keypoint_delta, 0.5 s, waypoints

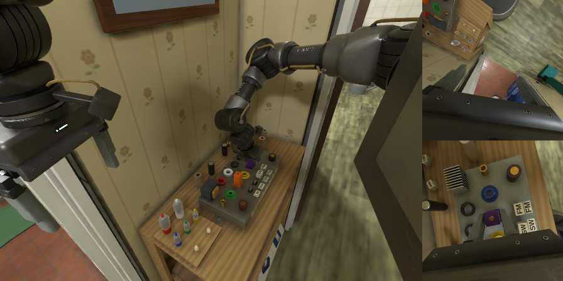R 136 580 665, 25 89 39, 83 1 -55, 33. L -202 218 204, 0 100 0, -28 0 -96, 110. Base. Camera 671, -3 58 82, 100 6 0

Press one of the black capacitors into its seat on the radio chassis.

R500484500498500500498500500 L500500501 B500500500
